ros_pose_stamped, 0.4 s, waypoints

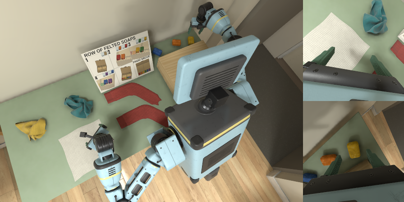R 670 -420 916, -1 -1 -100, -44 -90 1, 76. L 306 545 937, 44 25 -86, 50 -86 0, 110. Base. Camera 120 383 1868, 21 -23 -95, -49 -87 10
right_pose: {position: {x: 0.6700, y: -0.4201, z: 0.9163}, orientation: {x: 0.974, y: -0.228, z: -0.002, w: 0.004}}
right_gripper: {position: 0.0759}
left_pose: {position: {x: 0.3064, y: 0.5449, z: 0.9371}, orientation: {x: -0.932, y: -0.252, z: -0.253, w: 0.068}}
left_gripper: {position: 0.1100}
base: {forward: 0.0000, left: 0.0000, turn_left: 0.000}

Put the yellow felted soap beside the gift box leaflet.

right_pose: {position: {x: 0.6685, y: -0.4198, z: 0.8447}, orientation: {x: 0.971, y: -0.238, z: -0.001, w: 0.001}}
left_pose: {position: {x: 0.3062, y: 0.5447, z: 0.9371}, orientation: {x: -0.932, y: -0.252, z: -0.253, w: 0.068}}
base: {forward: -0.0001, left: 0.0000, turn_left: 0.000}
